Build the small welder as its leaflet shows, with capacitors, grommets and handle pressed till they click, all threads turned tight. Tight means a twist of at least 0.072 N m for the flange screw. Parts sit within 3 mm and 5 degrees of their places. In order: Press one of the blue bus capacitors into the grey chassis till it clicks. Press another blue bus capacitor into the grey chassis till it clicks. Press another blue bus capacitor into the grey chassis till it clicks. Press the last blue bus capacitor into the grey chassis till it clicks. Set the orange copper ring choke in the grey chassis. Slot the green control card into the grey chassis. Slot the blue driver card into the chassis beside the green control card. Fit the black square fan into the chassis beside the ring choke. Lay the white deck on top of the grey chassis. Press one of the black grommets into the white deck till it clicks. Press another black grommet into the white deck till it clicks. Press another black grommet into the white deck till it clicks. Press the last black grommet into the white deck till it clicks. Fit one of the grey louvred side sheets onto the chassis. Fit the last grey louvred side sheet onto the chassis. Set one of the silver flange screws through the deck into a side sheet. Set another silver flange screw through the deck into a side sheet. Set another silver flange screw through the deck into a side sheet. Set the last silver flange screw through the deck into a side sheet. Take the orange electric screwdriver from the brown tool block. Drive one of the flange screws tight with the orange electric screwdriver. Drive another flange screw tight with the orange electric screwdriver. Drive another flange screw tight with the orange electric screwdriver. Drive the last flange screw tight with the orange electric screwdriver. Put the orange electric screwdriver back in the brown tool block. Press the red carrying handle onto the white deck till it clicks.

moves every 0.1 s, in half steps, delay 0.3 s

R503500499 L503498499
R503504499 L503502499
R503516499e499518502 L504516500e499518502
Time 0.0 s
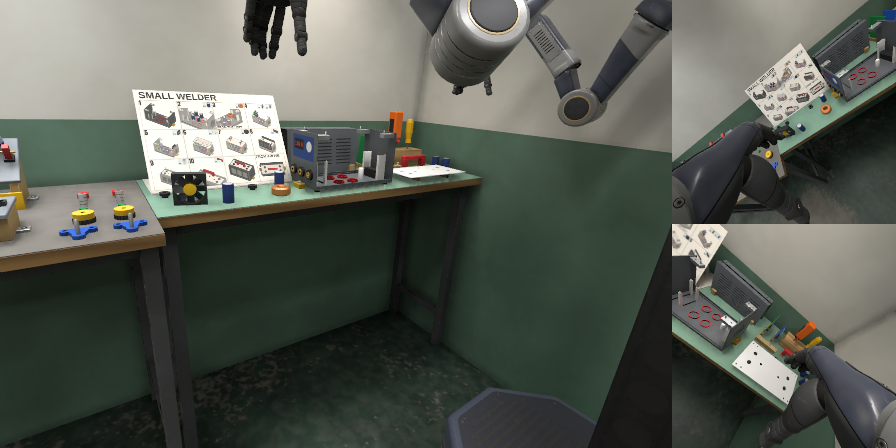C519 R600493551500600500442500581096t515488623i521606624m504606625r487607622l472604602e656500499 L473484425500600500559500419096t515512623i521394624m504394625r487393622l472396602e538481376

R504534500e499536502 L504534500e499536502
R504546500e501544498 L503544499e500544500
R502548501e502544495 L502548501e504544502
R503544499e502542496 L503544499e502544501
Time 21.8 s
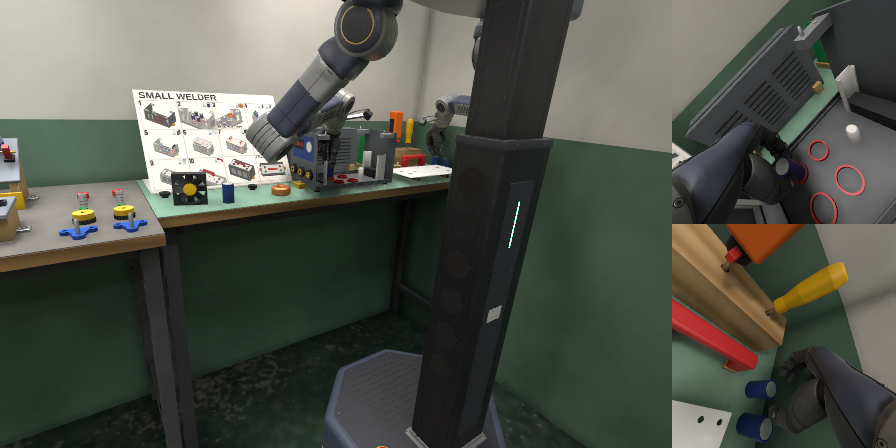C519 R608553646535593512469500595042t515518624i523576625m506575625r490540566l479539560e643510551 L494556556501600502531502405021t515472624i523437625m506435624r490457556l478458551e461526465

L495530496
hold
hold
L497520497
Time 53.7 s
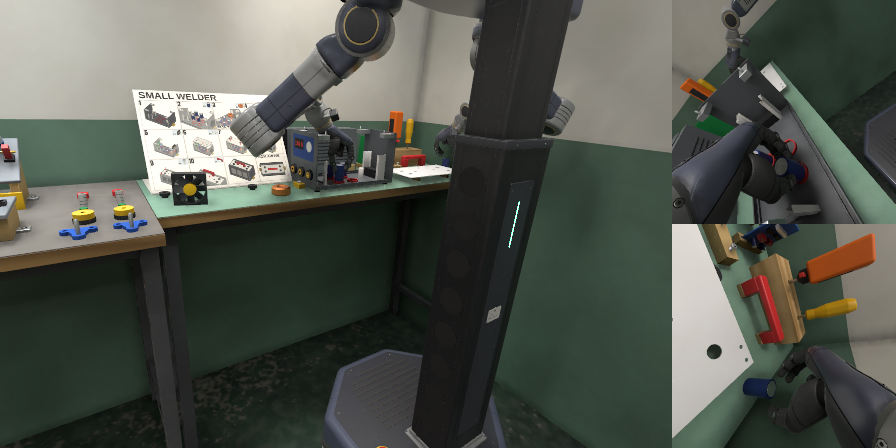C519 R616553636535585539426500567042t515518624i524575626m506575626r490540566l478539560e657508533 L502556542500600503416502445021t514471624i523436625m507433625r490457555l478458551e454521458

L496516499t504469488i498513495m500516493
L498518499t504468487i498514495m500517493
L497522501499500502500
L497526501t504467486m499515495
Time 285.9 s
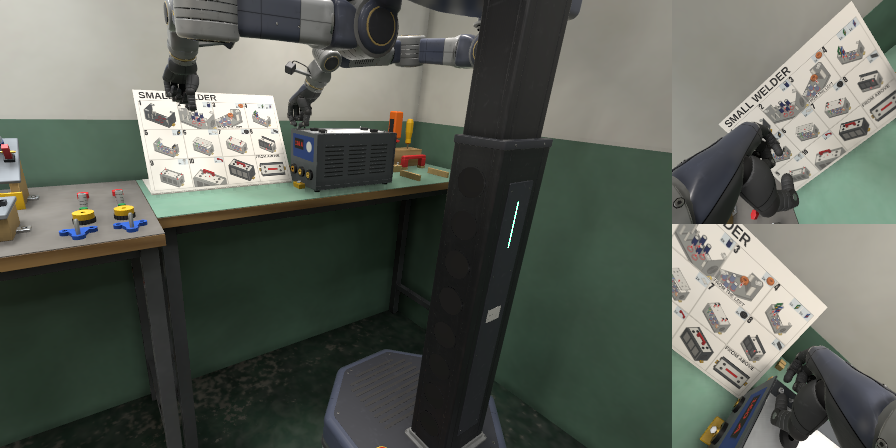C519 R468527550499600500438499579009t518530607i518564608m507543574r490541565l478540558e554466568 L403517499500600500548500412016t517475606i517431607m507457574r490459566l479461560e448473406

R506458502r500499501l501499501e503472499 L520472508
R525452514t500499500 L545478522499496502500
R548458532 L572492535500494500500
R568478546 L582498542500494500500
R579498555e579496538 L582498542500494500500e487476521
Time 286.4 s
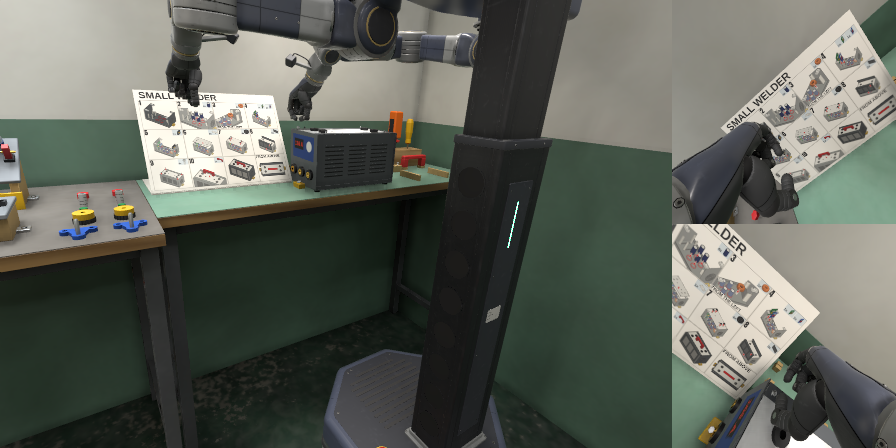C519 R470520551499600500438499579009t518530606i518564608m507543574r490540566l479540559e556461569 L408513502500600500549500413016t517475606i517431607m507457574r490459566l479461560e448468406

R582508559498500499500e585496534 L582498542500494500500e484470528
R582508559e589500529 L579500538500494500500
R581508556e592506524 L567506531
R581508556e595504516 L551512523500496500500
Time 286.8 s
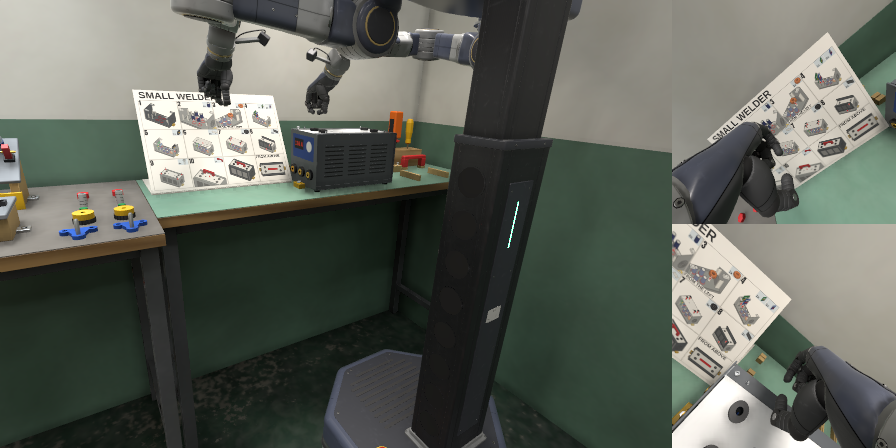C519 R486518563499600500438500579009t518529606i518564608m507543574r490540566l479539559e574460577 L425513511500600500553500415016t517475606i517431607m507457574r490459566l479461560e445463410

R583508557e596502508 L530514512
R583508557e596502502 L511514504
R583506557e595504495
R582508559e595506489 L503502499
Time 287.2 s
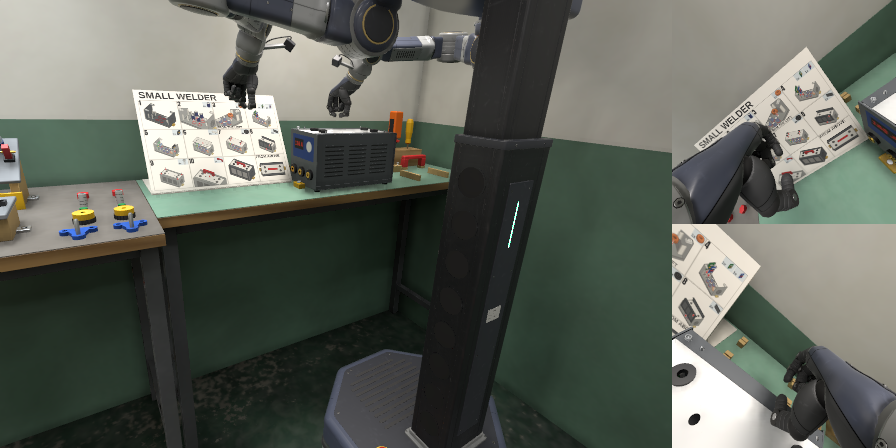C519 R504520576500600500438500579009t518529606i518564608m507543574r490540566l479539559e595460581 L436515517500600500555500417016t517475606i517431607m507457574r490459566l479461560e442462416

R582508559e591510483
R581508556e589508477
R581508556e580502472
R580512558e575508470
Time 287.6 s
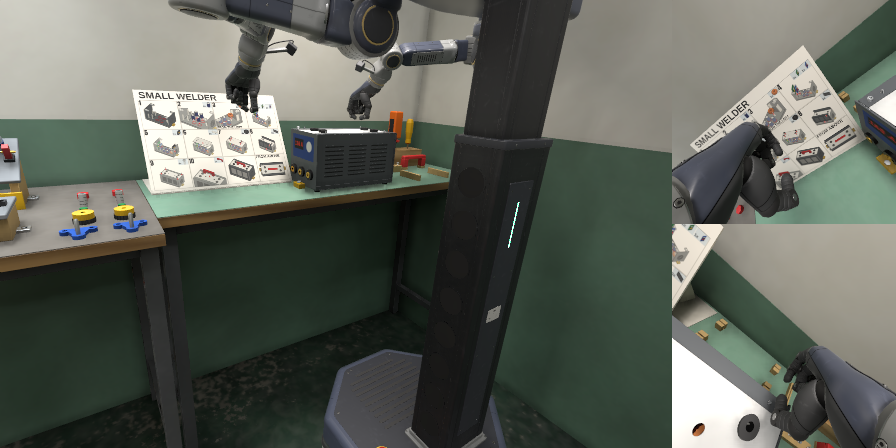C519 R521522589500600500438500579009t518529606i518564608m507543574r490540566l479539559e617461578 L437517517500600500555500417016t517475606i517431607m507457574r490459566l479461560e442462416

R577522555e564514470
R571538550e554524472
R554562537e538538481
R535582525e518548492
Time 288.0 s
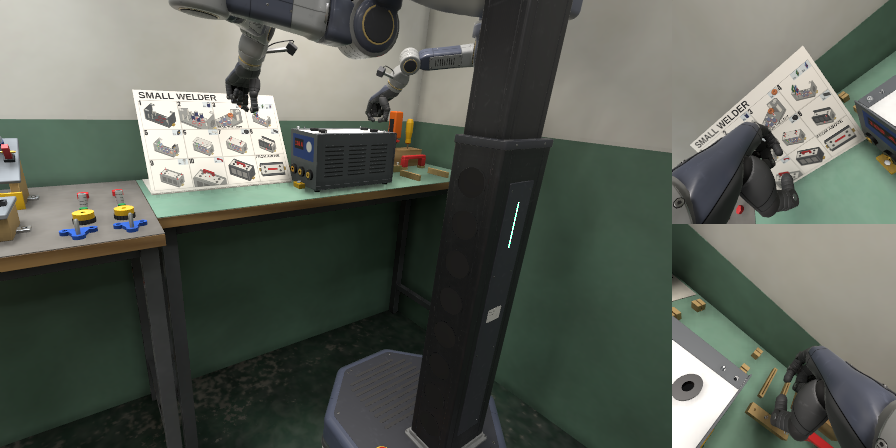C519 R541527603500600500438500579009t518529606i518564608m507543574r490540566l479539559e634463572 L437517517500600500555500417016t517475606i517431607m507457574r490459566l479461560e442462416

R517594511e501558498
R506594502e493560501
R501584496e489558500
R500570496e492548499
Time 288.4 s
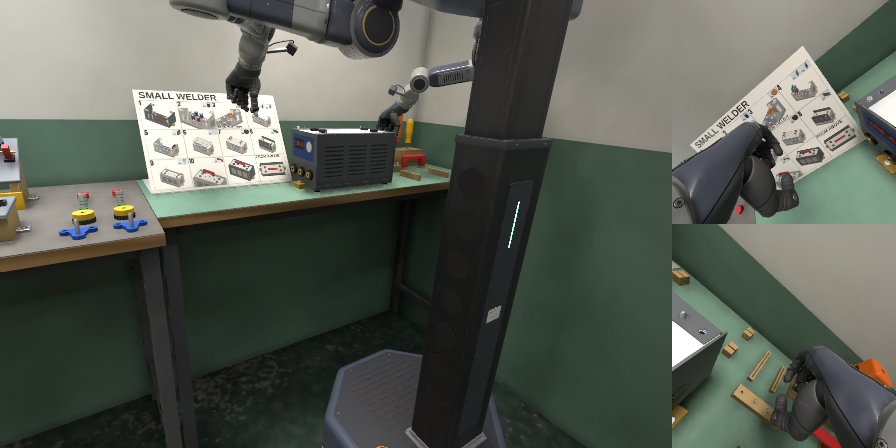C519 R547545609500600500438500579009t518529606i518564608m507543574r490540566l479539559e639474569 L437516517500600500555500417016t517475606i517431607m507457574r490459566l479461560e442462416

R499546497
R501526498
R503510499
hold
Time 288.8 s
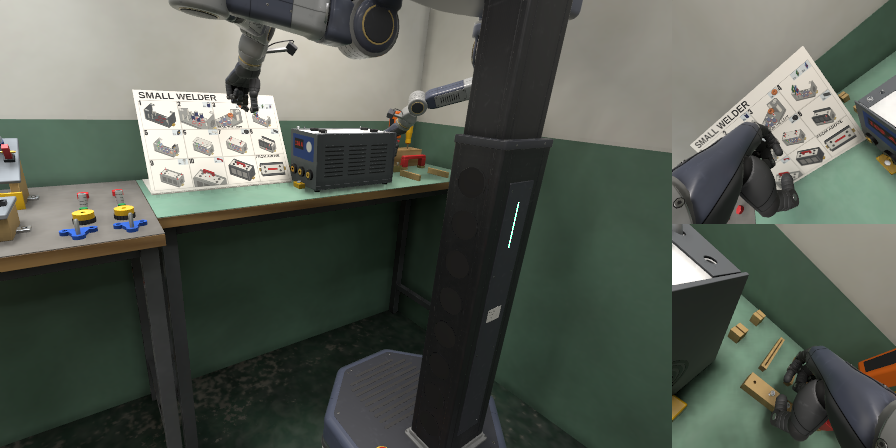C519 R547558608500600500438500579009t518529606i518564608m507543574r490540566l479539559e637484569 L437517517500600500555500417016t517475606i517431607m507457574r490459566l479461560e442462416

hold
R501498498
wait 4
R499498497 L499500497
hold
hold
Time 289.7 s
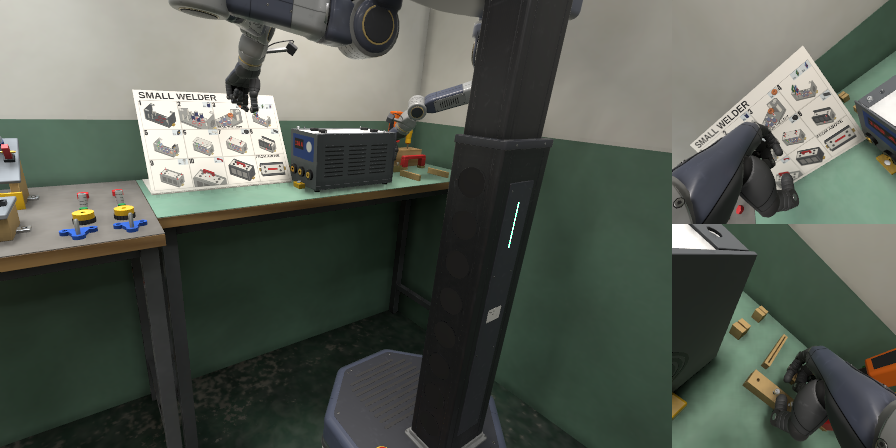C519 R547560608500600500438500579009t518529606i518564608m507543574r490540566l479539559e637485568 L437517517500600500555500417016t517475606i517431607m507457574r490459566l479461560e442462416

hold
R503506499
R503512499
R503512499
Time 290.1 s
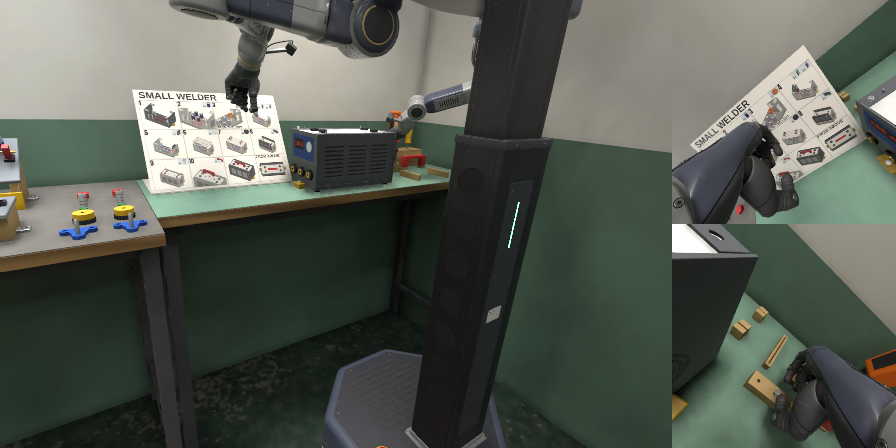C519 R547560608500600500438500579009t518529606i518564608m507543574r490540566l479539559e637485568 L436517517500600500555500417016t517475606i517431607m507457574r490459566l479461560e442462416

R503510499
R501510498
R501508498
R501504498
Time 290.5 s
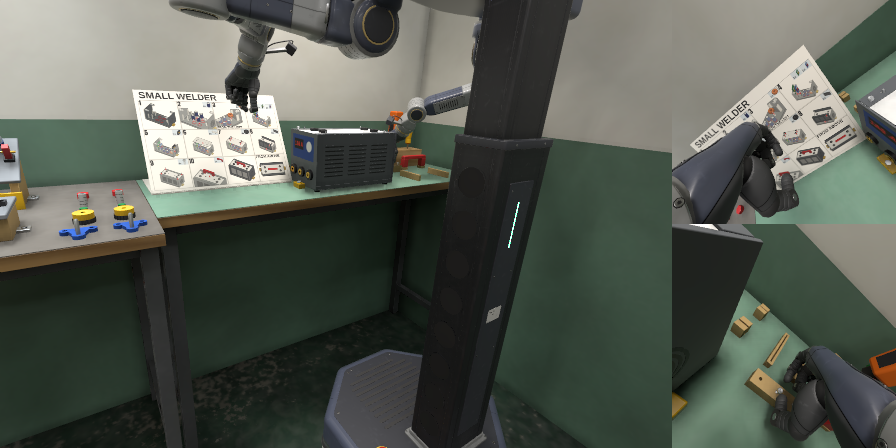C519 R547563608500600500438500579009t518529606i518564608m507543574r490540566l479539559e637487568 L436517517500600500555500417016t517475606i517431607m507457574r490459566l479461560e442462416

hold
hold
Rt500505500i501495500
hold
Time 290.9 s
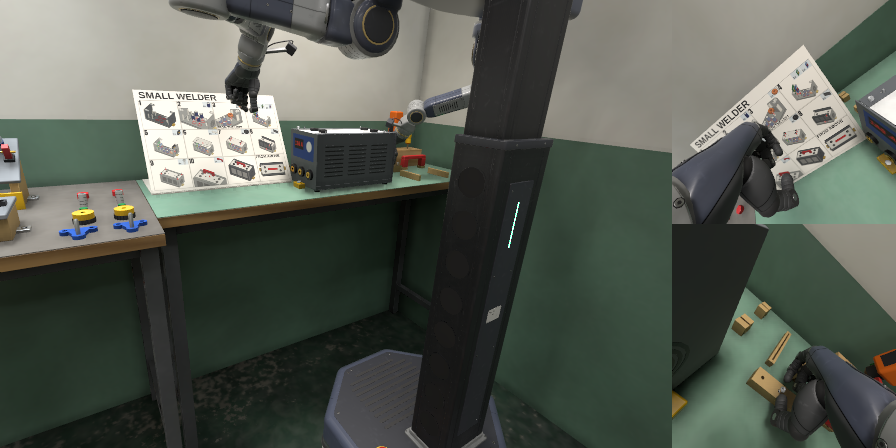C519 R547564608500600500438500579009t518529606i518564608m507543574r490540566l479539559e637488568 L436517517500600500555500417016t517475606i517431607m507457574r490459566l479461560e442462416

Ri500495500
Rt500502500i500495500
Rt500501500i500495500
Rt500502500i501495500
Rt500503500i501495500
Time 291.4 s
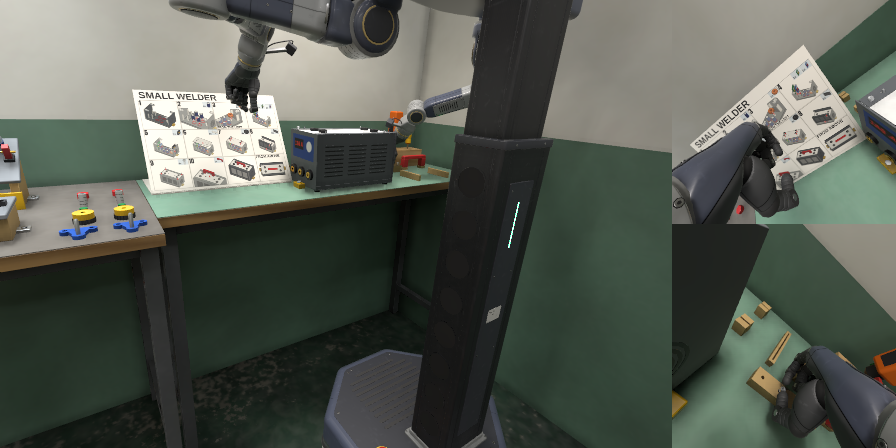C519 R547564608500600500438500579002t518534607i518558608m507543574r490540566l479539559e637488568 L436517517500600500555500417016t517475606i517431607m507457574r490459566l479461560e442462416

Rt500500499i500499499
Rt500502498i500497498m500500498r500500498l500500499
Ri500497497m500500497r500500497l500500497
Rt501504498i501496498m500500497
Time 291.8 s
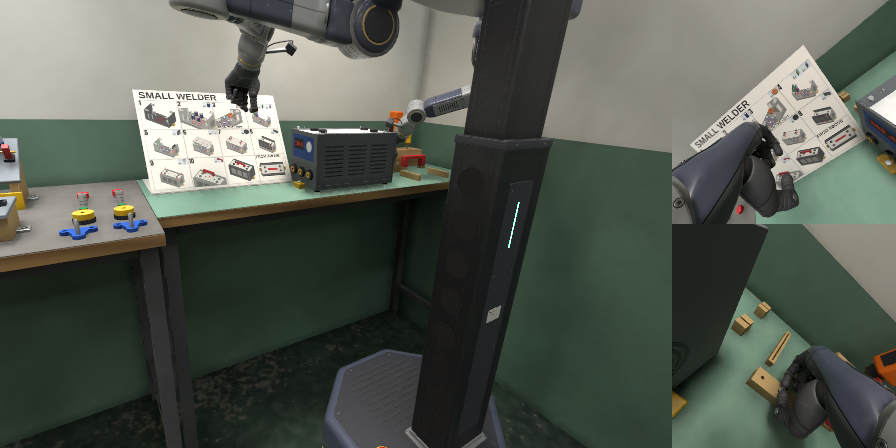C519 R547564608500600500438500579000t518535607i519554609m507543574r490540566l479539559e637488568 L436517517500600500555500417016t517475606i517431607m507457574r490459566l479461560e442462416

Rm500500497r500500497
R501498498m500500497r500500497l501501498
R503494499m500500497l501501498
R503490499m500500497r500500497l501501498
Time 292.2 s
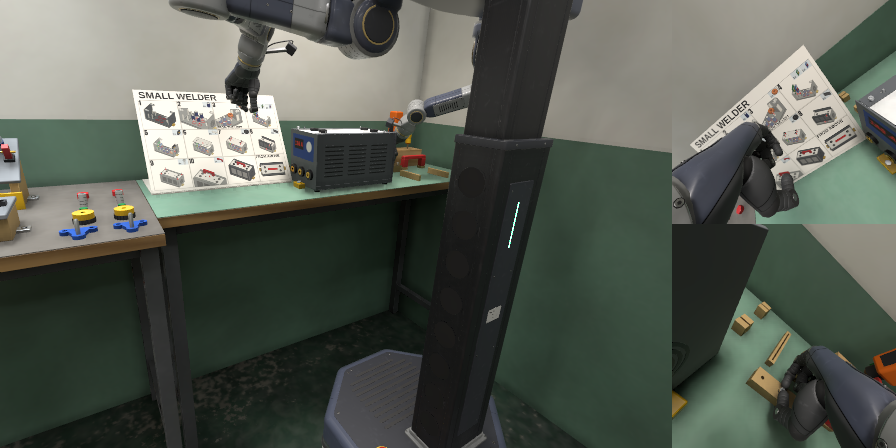C519 R547564608500600500438500579000t518535606i519554608m507543570r490540563l479539556e637488568 L436517517500600500555500417016t517475606i517431607m507457574r490459566l479461560e442462416

R501486498m500500497l500500498
R501484498
R501482498m500501498r500501498l500501498
R499466497e500474506
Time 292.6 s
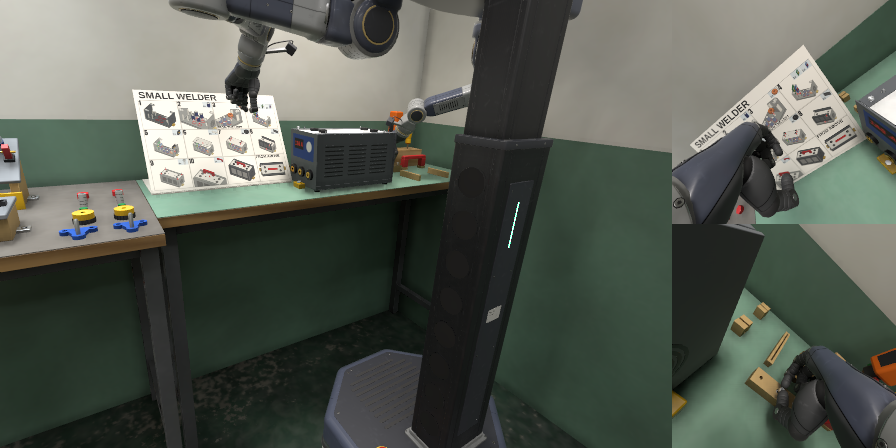C519 R547562608500600500438500579000t518535606i519554608m507544567r490540560l479540554e637487568 L436517517500600500555500417016t517475606i517431607m507457574r490459566l479461560e442462416

R494438493e501456509
R482422480r499502499e496452511
R463420464e483458517
R452422453e468464522
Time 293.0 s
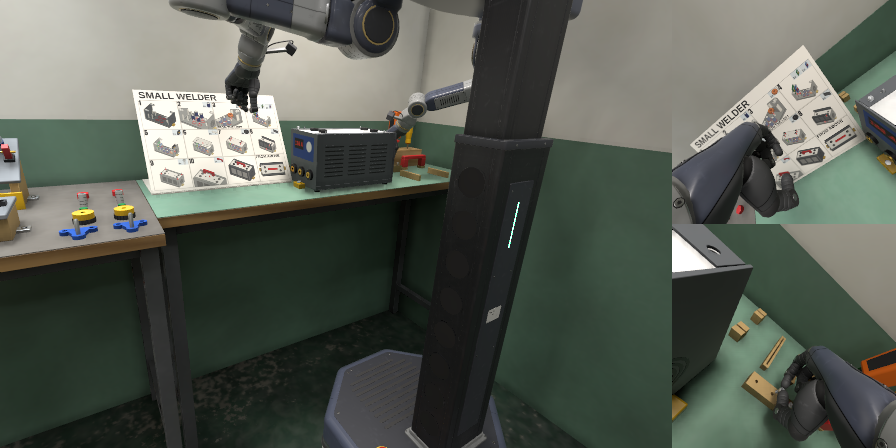C519 R546551607500600500439500579000t518535606i519554608m507545565r490541558l479541552e637481569 L436517517500600500555500417016t517475606i517431607m507457574r490459566l479461560e442463416

R447424449e462464524
R447424449e455464525
R449424449e452464522
R452428453e447460520
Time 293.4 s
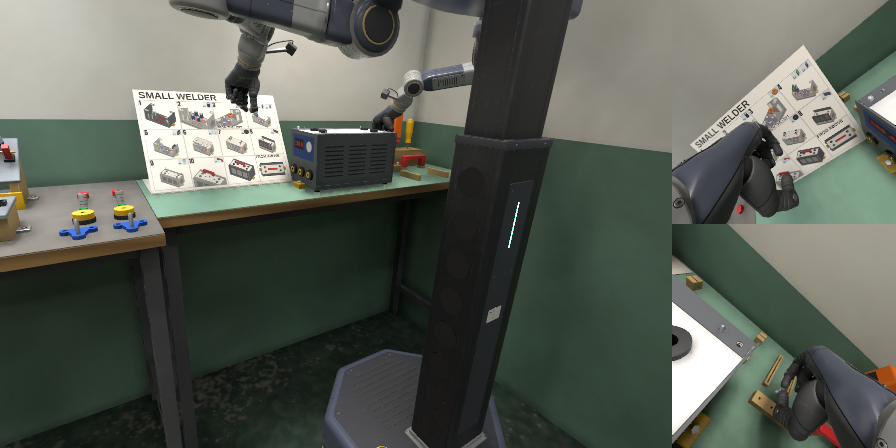C519 R537536598500600500438500579000t518535606i519554608m507545565r490542557l479541552e632472573 L436517517500600500555500417016t517475606i517431607m507457574r490459566l479461560e442462416

R457440457
R470460468
R487490484
R498506495
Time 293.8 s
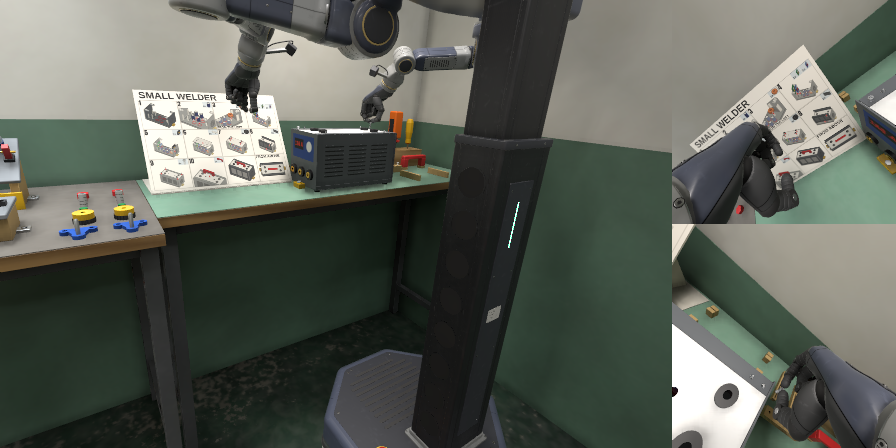C519 R526521588500600500438500579000t518535606i519554608m507545565r490542557l479541552e621464577 L436517517500600500555500417016t517475606i517431607m507457574r490459566l479461560e442463416

R503508499
hold
hold
hold
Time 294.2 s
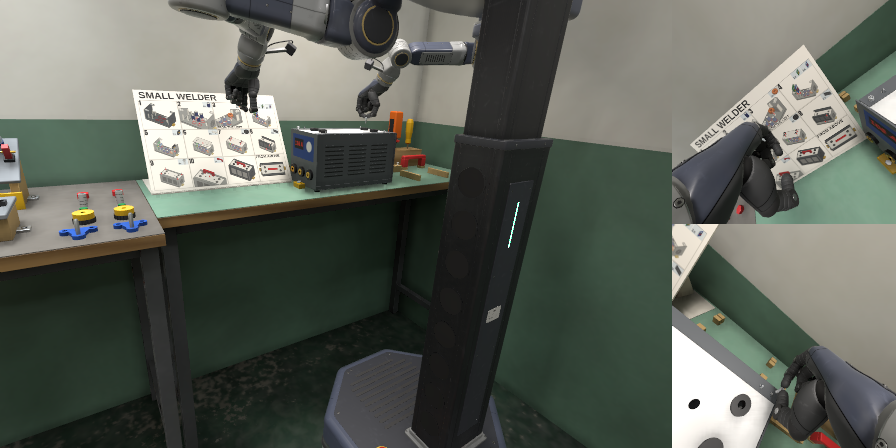C519 R524520586500600500438500579000t518535606i519554608m507545565r490542557l479541552e619464578 L436517517500600500555500417016t517475606i517431607m507457574r490459566l479461560e442463416

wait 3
R501502498
R501506498
R503510499
R503512499
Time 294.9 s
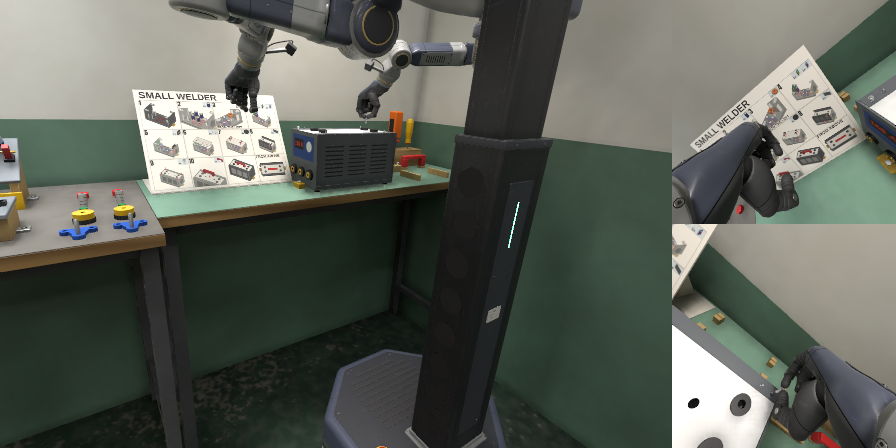C519 R524521586500600500438500579000t518535606i519554608m507545565r490542557l479541552e619464578 L436517517500600500555500417016t517475606i517431607m507457574r490459566l479461560e442463416

R503510499
R501506498
R501504498
R503504499
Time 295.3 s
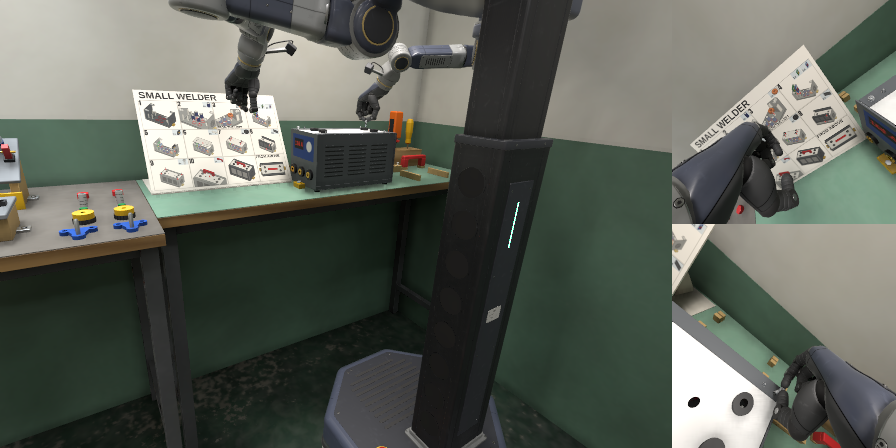C519 R524523586500600500438500579000t518535606i519554608m507545565r490542557l479541552e619466578 L436517517500600500555500417016t517475606i517431607m507457574r490459566l479461560e442463416

R503504499
hold
R501500498
hold
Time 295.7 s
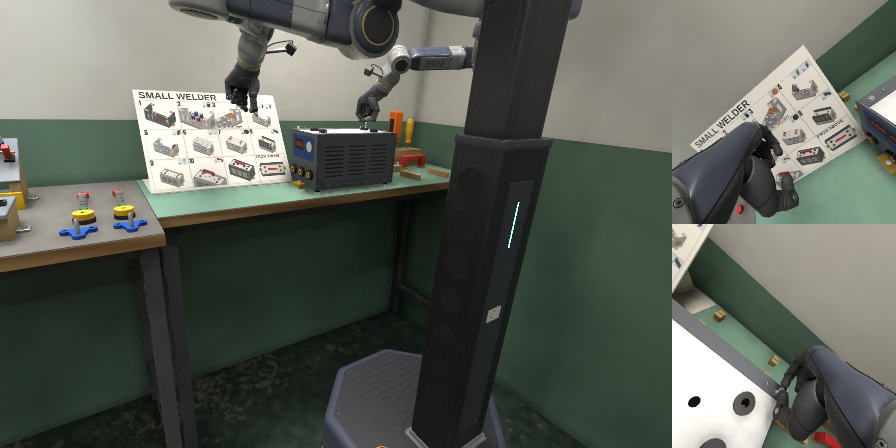C519 R524525586500600500438500579000t518535606i519554608m507545565r490542557l479541552e619466578 L436517517500600500555500417016t517475606i517431607m507457574r490459566l479461560e442463416

R503500499
hold
hold
hold
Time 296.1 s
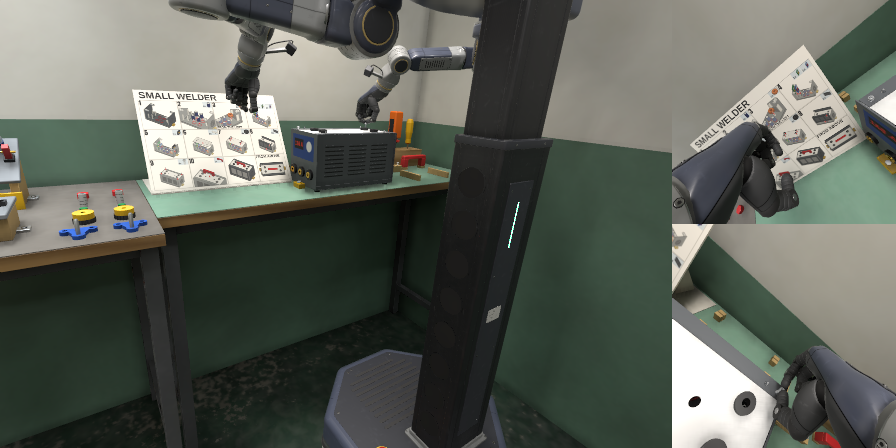C519 R524525586500600500438500579000t518535606i519554608m507545565r490542557l479541552e619467578 L436517517500600500555500417016t517475606i517431607m507457574r490459566l479461560e442463416

R501500498
R501502498
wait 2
R503496499
R503494499
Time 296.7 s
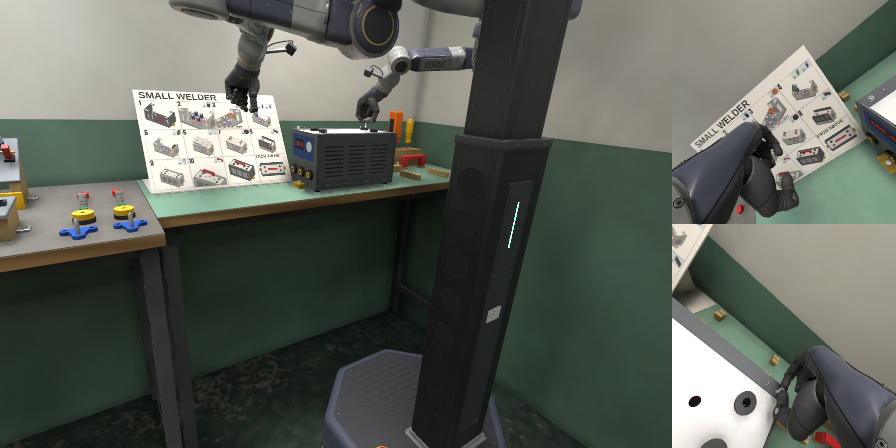C519 R524525586500600500438500579000t518535606i519554608m507545565r490542557l479541552e619467578 L436517517500600500555500417016t517475606i517431607m507457574r490459566l479461560e442463416

R503490499e498486499
R503488499e498486499
R501486498
R501486498
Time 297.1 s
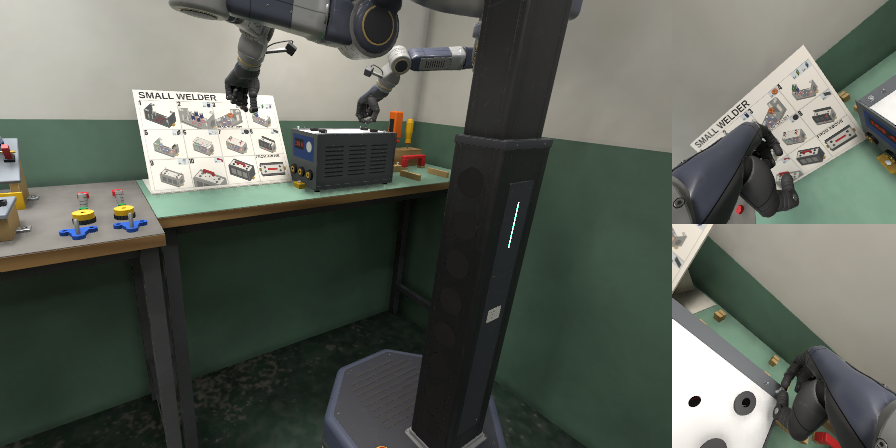C519 R524524586500600500438500579000t518535606i519554608m507545565r490542557l479541552e619465578 L436517517500600500555500417016t517475606i517431607m507457574r490459566l479461560e442463416

R503486499
R502488501
hold
R503500499
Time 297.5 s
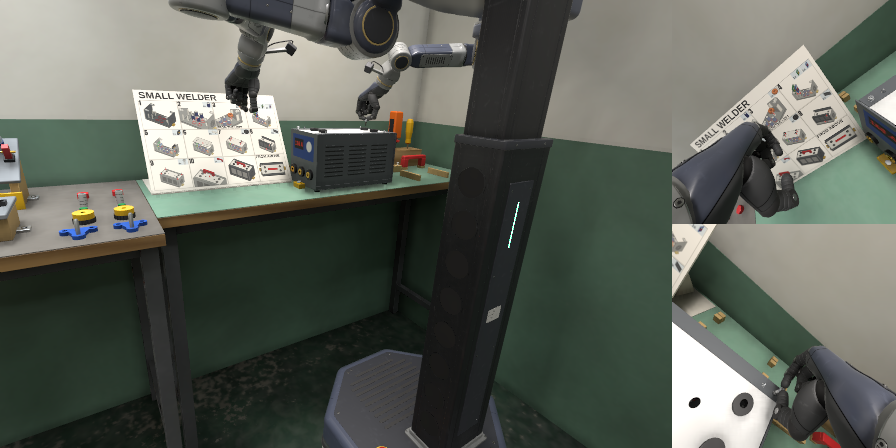C519 R524522586500600500438500579000t518535606i519554608m507545565r490542557l479541552e619464578 L436517517500600500555500417016t517475606i517431607m507457574r490459566l479461560e442463416

R503504499
hold
hold
hold
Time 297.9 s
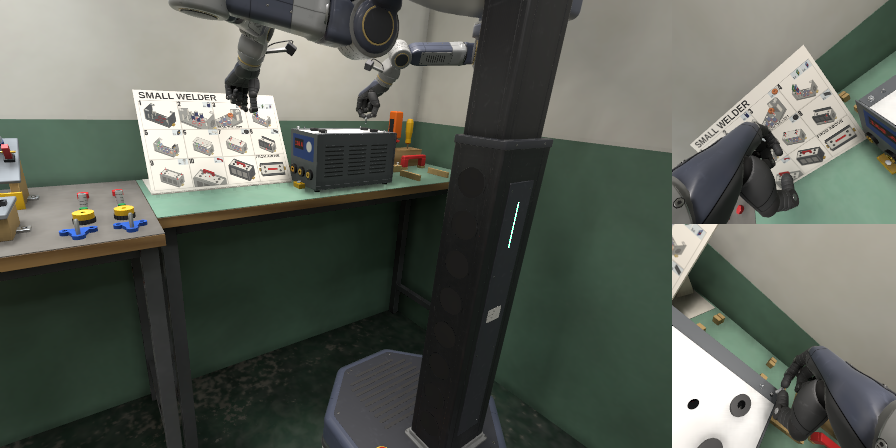C519 R524521586500600500438500579000t518535606i519554608m507545565r490542557l479541552e619464578 L436517517500600500555500417016t517475606i517431607m507457574r490459566l479461560e442463416

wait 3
R501502496
R501506496
R501508496
R501508498
R503508499
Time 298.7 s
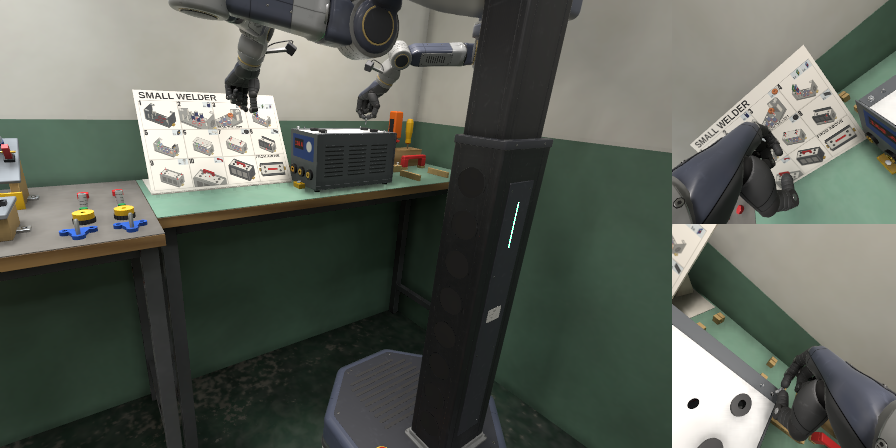C519 R524522586500600500438500579000t518535606i519554608m507545565r490542557l479541552e619464578 L436517517500600500555500417016t517475606i517431607m507457574r490459566l479461560e442463416

R503506499
R503504499
R501504498
hold
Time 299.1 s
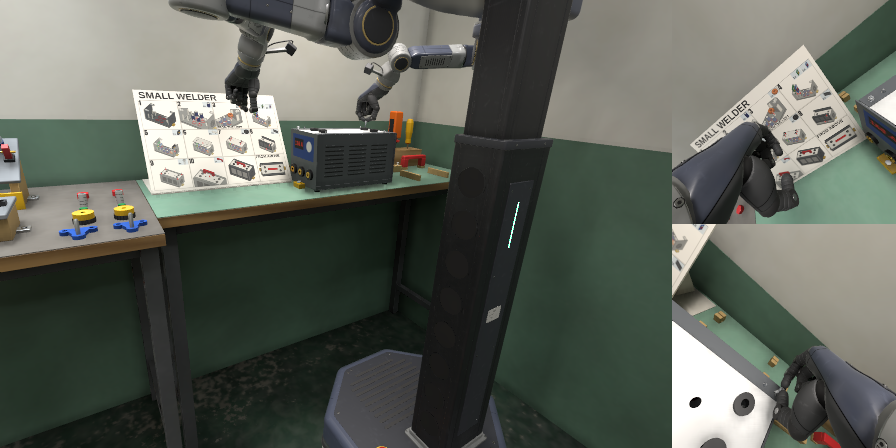C519 R524524586500600500438500579000t518535606i519554608m507545565r490542557l479541552e619466578 L436517517500600500555500417016t517475606i517431607m507457574r490459566l479461560e442463416

R503502499
hold
hold
hold
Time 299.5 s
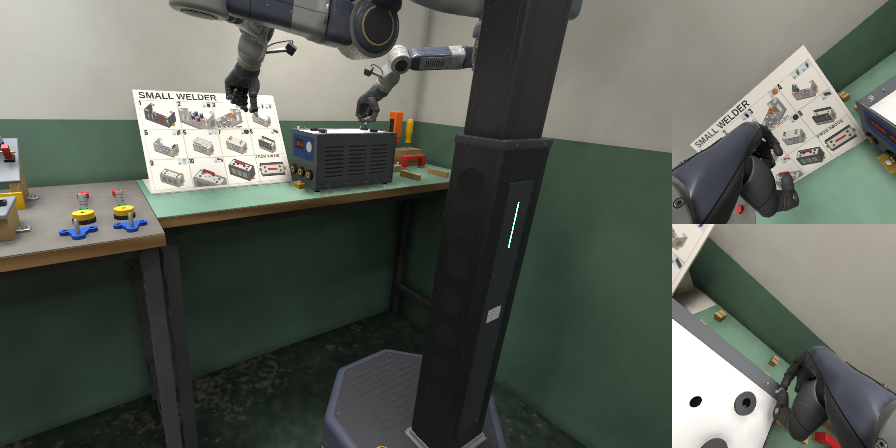C519 R524524586500600500438500579000t518535606i519554608m507545565r490542557l479541552e619466578 L436517517500600500555500417016t517475606i517431607m507457574r490459566l479461560e442463416

R501496498
R501492498
R503486499
R503484499
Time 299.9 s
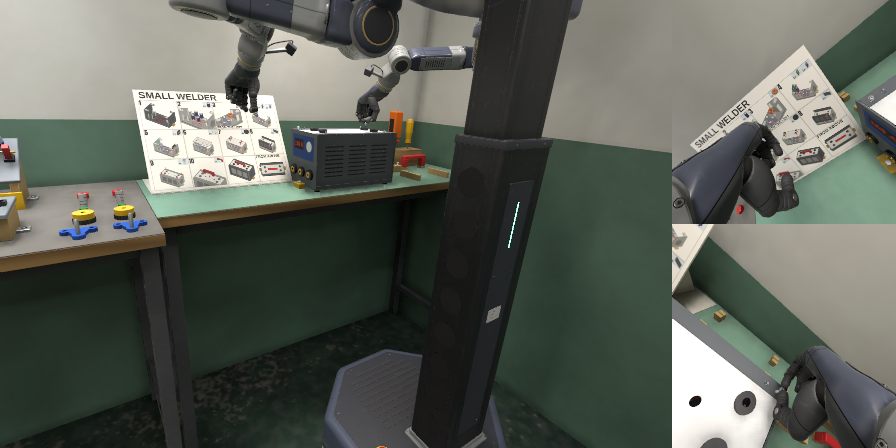C519 R524525586500600500438500579000t518535606i519554608m507545565r490542557l479541552e619466578 L436517517500600500555500417016t517475606i517431607m507457574r490459566l479461560e442463416

R503484499
R501484498
R503492499
R503500499
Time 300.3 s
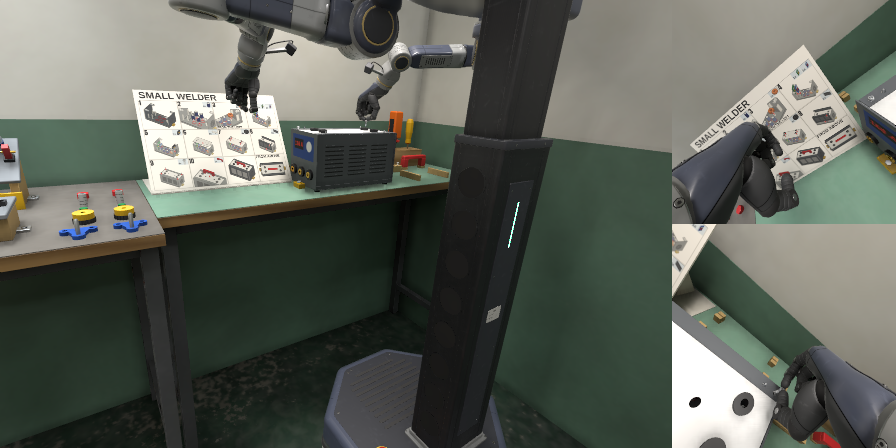C519 R524522586500600500438500579000t518535606i519554608m507545565r490542557l479541552e619465578 L436517517500600500555500417016t517475606i517431607m507457574r490459566l479461560e442463416

R503504499
Re496496500
hold
hold
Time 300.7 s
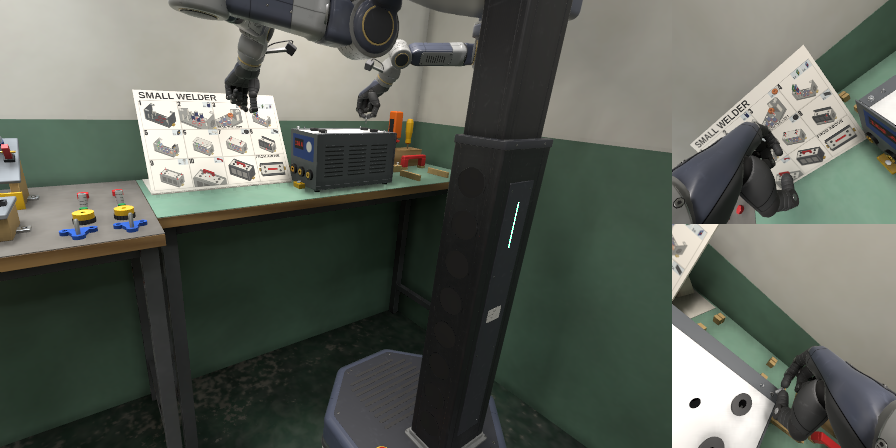C519 R524521586500600500438500579000t518535606i519554608m507545565r490542557l479541552e619465578 L436517517500600500555500417016t517475606i517431607m507457574r490459566l479461560e442463416

hold
hold
hold
R502502501
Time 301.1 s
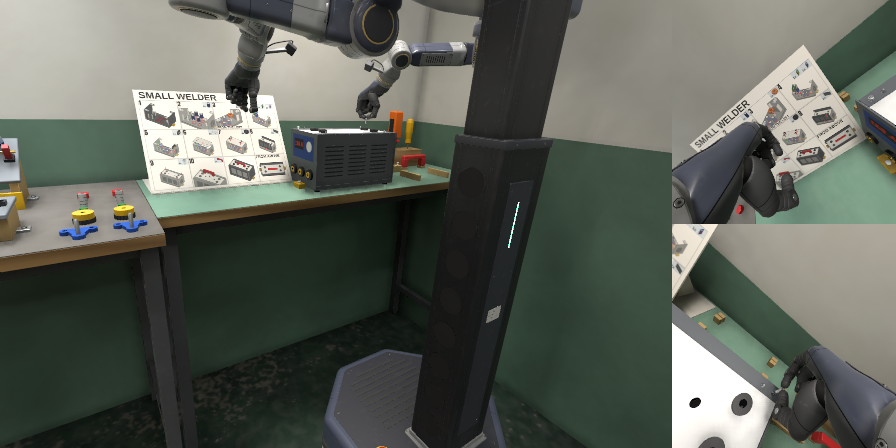C519 R524521586500600500438500579000t518535606i519554608m507545565r490542557l479541552e619464578 L436517517500600500555500417016t517475606i517431607m507457574r490459566l479461560e442462416

R504506501
R504508501
R503508499
R501508498
R501508498
R503506499
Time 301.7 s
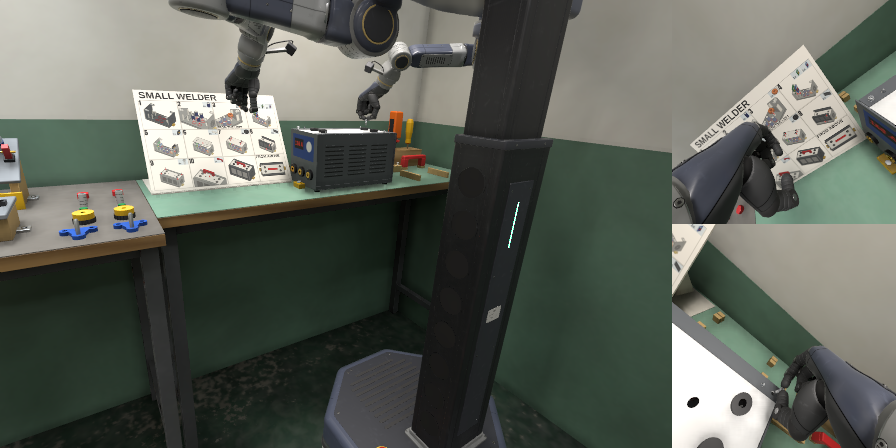C519 R524523586500600500438500579000t518535606i519554608m507545565r490542557l479541552e619465578 L436517517500600500555500417016t517475606i517431607m507457574r490459566l479461560e442462416

R503504499
hold
R501502498
hold
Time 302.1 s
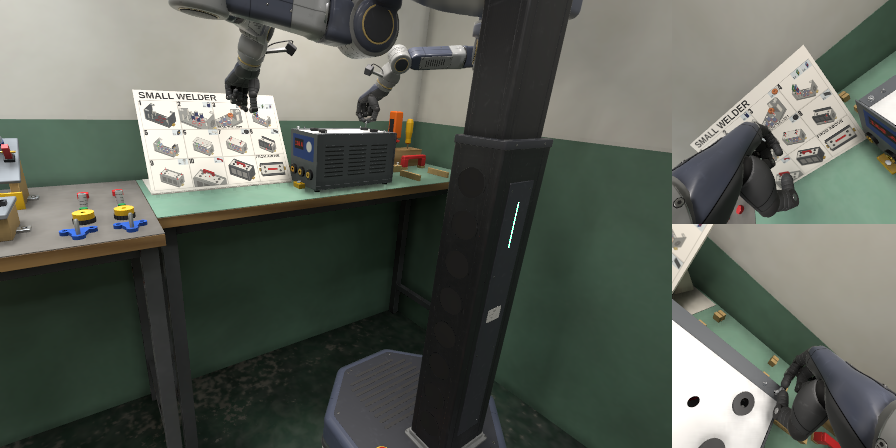C519 R524524586500600500438500579000t518535606i519554608m507545565r490542557l479541552e619466578 L436517517500600500555500417016t517475606i517431607m507457574r490459566l479461560e442462416

hold
hold
R503500499
R503502499
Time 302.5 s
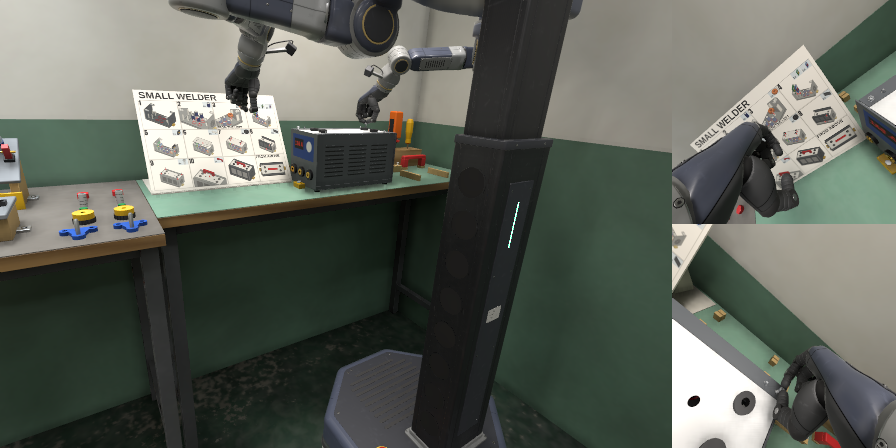C519 R524525586500600500438500579000t518535606i519554608m507545565r490542557l479541552e619466578 L436517517500600500555500417016t517475606i517431607m507457574r490459566l479461560e442462416

hold
hold
hold
R503500499
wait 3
R501500498
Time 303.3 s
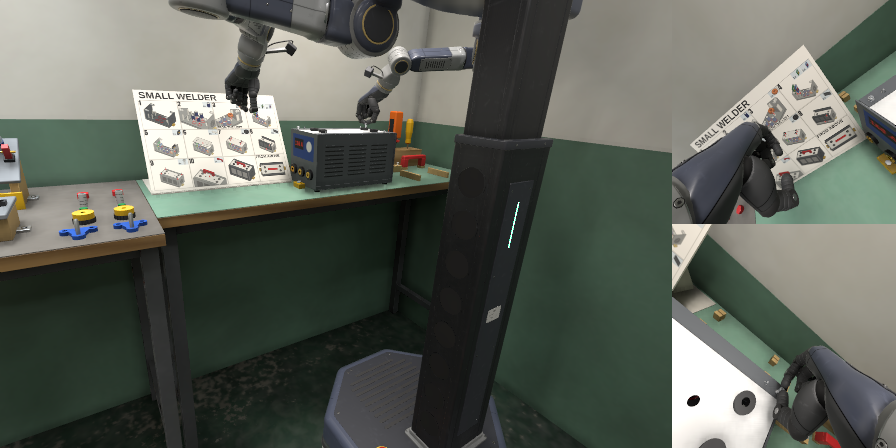C519 R524525586500600500438500579000t518535606i519554608m507545565r490542557l479541552e619467578 L436517517500600500555500417016t517475606i517431607m507457574r490459566l479461560e442462416

R501502498
hold
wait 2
R503500499
R503502499
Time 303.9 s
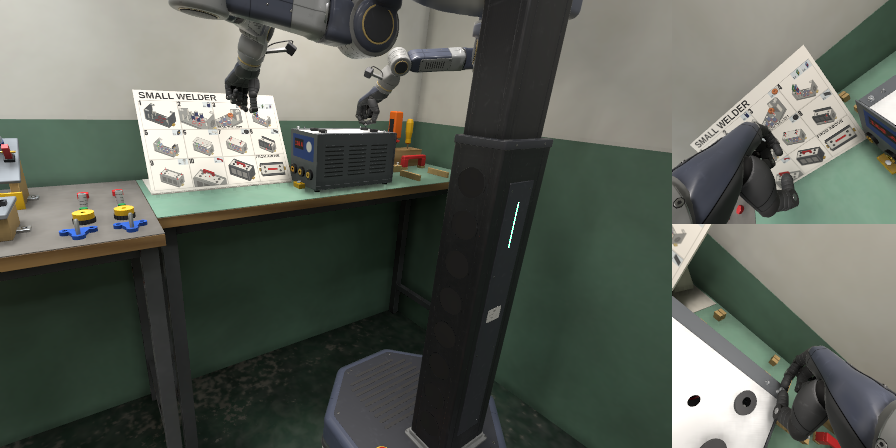C519 R524526586500600500438500579000t518535606i519554608m507545565r490542557l479541552e619467578 L436517517500600500555500417016t517475606i517431607m507457574r490459566l479461560e442462416

hold
hold
hold
hold
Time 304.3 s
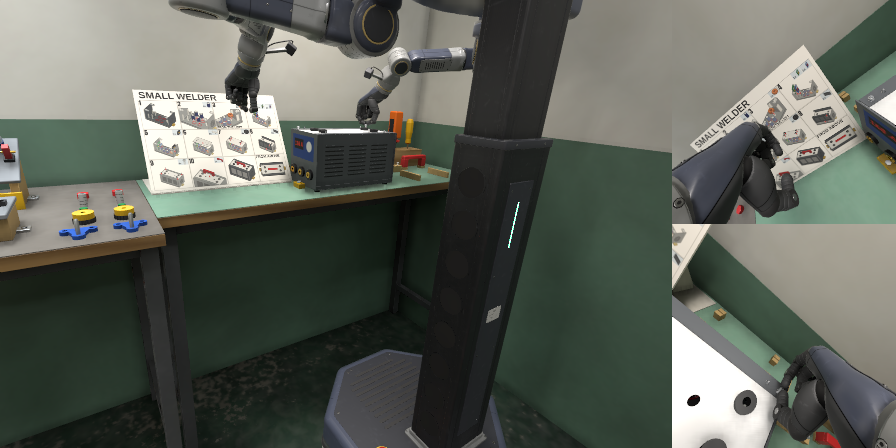C519 R524526586500600500438500579000t518535606i519554608m507545565r490542557l479541552e619467578 L436517517500600500555500417016t517475606i517431607m507457574r490459566l479461560e442462416

R503500499
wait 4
R502500501
R502502501
R502504501
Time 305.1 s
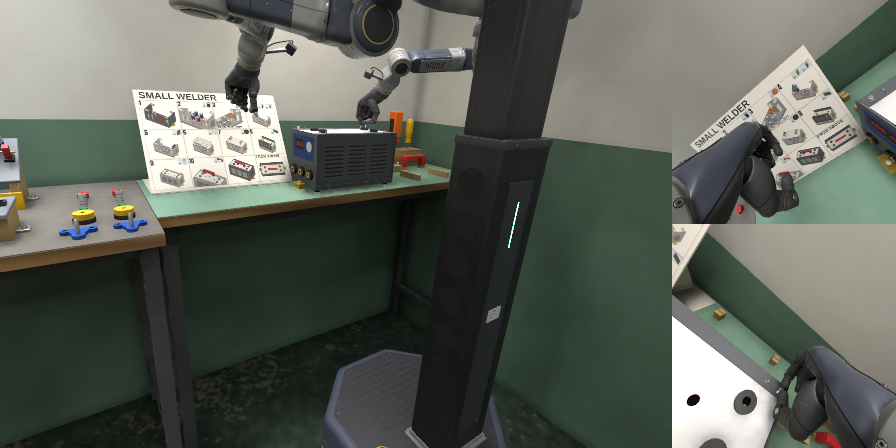C519 R524526586500600500438500579000t518535606i519554608m507545565r490542557l479541552e619467578 L436517517500600500555500417016t517475606i517431607m507457574r490459566l479461560e442462416

R503504499
hold
R501500498
hold
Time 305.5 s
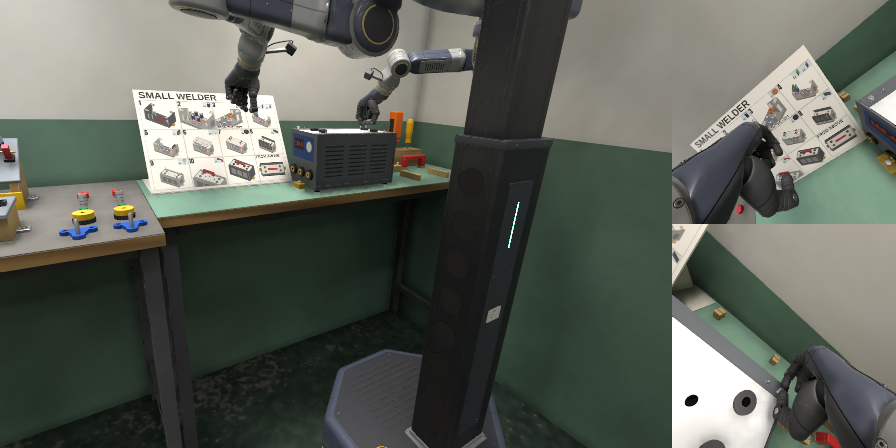C519 R524527587500600500438500579000t518535606i519554608m507545565r490542557l479541552e619468578 L436517517500600500555500417016t517475606i517431607m507457574r490459566l479461560e442462416

hold
Rt501502499i500498499
Rt500499500i500499500
Rt500498500i500502500
Rt500497500i500503500
R503500499t500496500i500505500
Rt500496500i499509500m500499504r500498503l500500502
Rt500498500i499507500m500500506r501497504l500500503
Rm499499507r500499506l500499504
